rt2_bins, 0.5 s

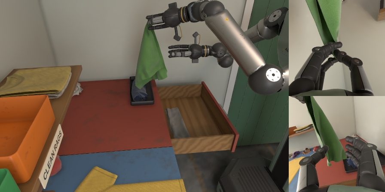R 624 -213 1107, 100 -6 -3, -7 -98 -21, 45, tips 0 -32 145, 23 30 147, 0 30 147, -23 30 147. L 743 -152 1276, 79 -54 -29, 60 77 22, 0, tips 0 -1 141, 23 4 142, 0 -14 149, -23 4 143. Base. Camera 839 796 1511, -5 -84 -54, -100 8 -3

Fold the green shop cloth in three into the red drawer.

0 128 128 128 128 128 128 164 128 128 128 128 128 128 128 128 128 128 128 128 128 133 131 148 143 108 255 128 128 128 128 128 128 128 128 128 128 128 128 128 128 128
